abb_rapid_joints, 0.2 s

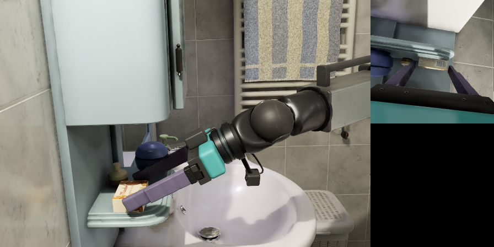R joints -79 87 179 -52 -40 61, 348 857 1046, 63 64 -44, -71 70 0, 100. Torso joints 684. Camera -202 1232 1336, 72 -65 -25, -68 -73 -4
MoveAbsJ [-79.3,86.7,179.1,-51.5,-39.6,60.6], vmax, fine, tool0;
g_MoveTo 99.7;
Set_torso [684.4];

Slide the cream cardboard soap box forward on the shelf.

MoveAbsJ [-78.9,86.3,186.5,-51.5,-39.0,60.5], vmax, fine, tool0;
